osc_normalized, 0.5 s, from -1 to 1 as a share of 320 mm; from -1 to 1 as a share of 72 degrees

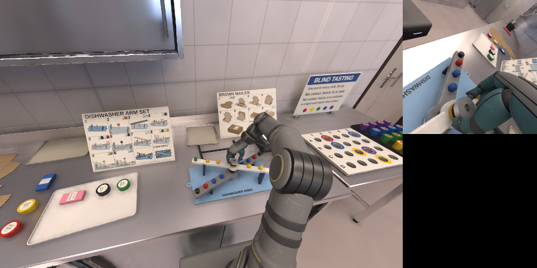R 438 -92 119, 0 0 -100, -1 100 0, 18, tips 13 17 104, 13 59 105, 5 37 61. Base. Camera 25 141 619, 78 -16 -61, -20 -98 0

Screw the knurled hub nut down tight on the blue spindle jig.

[-0.001, -0.001, 0.003, 0.000, 0.000, 0.000, 0.93, -0.002, 0.004, 0.000, -0.003, 0.002, 0.003, 0.000, 0.000, -0.012, 0.000, 0.000, 0.000]
